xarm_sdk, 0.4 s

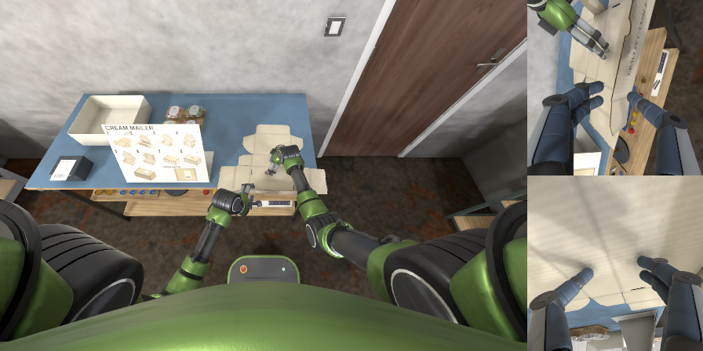R 619 -34 821, 2 37 -93, -98 18 6, 62, tips 0 -39 144, 12 38 146, -12 42 147. L 437 57 892, 73 -26 -64, -68 -10 -73, 32, tips 0 26 145, 12 -24 147, -12 -24 147. Base. Head 0 62. Camera 94 0 1696, 47 0 -88, 0 -100 0
right.set_servo_cartesian([618.6, -33.9, 821.3, 176.6, 21.5, -101.7])
right.set_gripper_position(421)
right.move_thumb(0.0, -39.3, 144.3)
right.move_index(11.5, 38.1, 145.6)
right.move_middle(-11.5, 42.3, 146.6)
left.set_servo_cartesian([436.7, 57.3, 892.0, -131.1, -14.3, -97.6])
left.set_gripper_position(217)
left.move_thumb(0.0, 25.5, 145.1)
left.move_index(11.5, -24.1, 146.6)
left.move_middle(-11.5, -23.6, 146.5)
base.move(0.0, 0.0, 0.0)
head.move(0.0, 61.9)

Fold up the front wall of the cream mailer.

right.set_servo_cartesian([613.9, -33.8, 809.5, 175.3, 21.4, -102.2])
right.set_gripper_position(466)
right.move_thumb(0.0, -43.2, 146.0)
right.move_index(11.5, 42.4, 146.7)
right.move_middle(-11.5, 42.4, 146.7)
left.set_servo_cartesian([413.5, 83.0, 873.3, -145.8, -37.1, -79.0])
left.set_gripper_position(241)
left.move_thumb(0.0, 27.2, 145.8)
left.move_index(11.5, -26.3, 147.1)
left.move_middle(-11.5, -25.7, 147.0)
base.move(-0.1, 0.0, 0.0)
